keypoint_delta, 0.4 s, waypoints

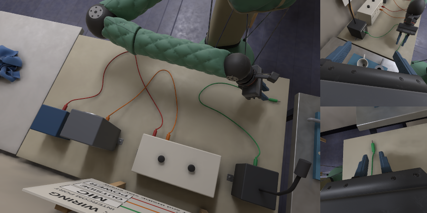R 355 658 265, 71 68 -18, -24 0 -97, 29. L 545 432 109, -82 56 -12, -1 20 98, 110. Camera 1529, -7 95 32, 100 7 0

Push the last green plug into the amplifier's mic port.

R544535491501499498499499498 L500500501500500499501499499
